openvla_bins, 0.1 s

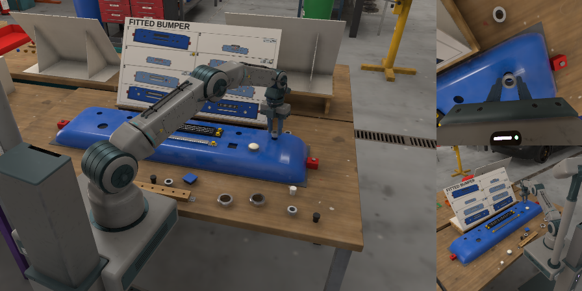R 230 -60 1459, 8 85 53, 82 25 -52, 31. Base. Camera 890, 0 -82 -57

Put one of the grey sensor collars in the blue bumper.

128 130 129 128 128 128 1 128 128 128
